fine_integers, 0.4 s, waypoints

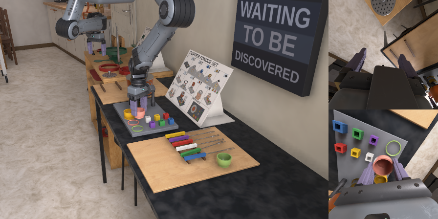R 2 -277 88, 0 2 -100, -94 -33 0, 53. L 100 430 196, 0 0 -100, 50 -87 0, 94. Base. Camera -572 -1331 633, 51 76 -41, 83 -56 1
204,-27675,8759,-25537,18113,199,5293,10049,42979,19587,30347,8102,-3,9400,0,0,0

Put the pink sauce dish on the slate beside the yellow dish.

-1417,-24836,6133,-25496,18352,-45,4484,10030,42963,19588,30341,8099,-13,9400,-25,46,2
